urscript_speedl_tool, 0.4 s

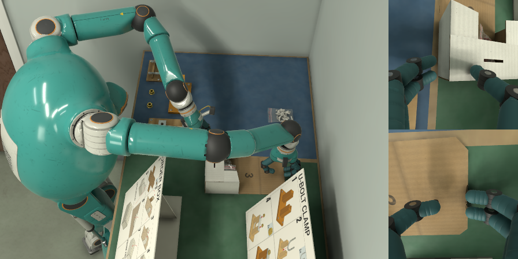R 288 1539 1046, -3 100 1, 100 3 -4, 30, tips 0 -25 129, 12 23 131, -12 23 131. L 46 1479 1123, 47 82 -33, -6 -34 -94, 45, tips 0 32 145, 12 -30 147, -12 -31 147. Base. Camera 1557, 0 78 63, 100 0 0

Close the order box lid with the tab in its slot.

speedl(in_tool([-0.001, 0.043, 0.018, -0.06, 0.00, 0.00]), a=5) # right
rq_move(194) # right
set_thumb([0.000, 0.000, 0.000]) # right
set_index([0.000, 0.000, 0.000]) # right
set_middle([0.000, 0.000, 0.000]) # right
speedl(in_tool([0.000, 0.000, 0.000, 0.00, 0.00, 0.00]), a=5) # left
rq_move(193) # left
set_thumb([0.000, 0.000, 0.000]) # left
set_index([0.000, 0.000, 0.000]) # left
set_middle([0.000, 0.000, 0.000]) # left
set_base([0.000, 0.000, 0.000])
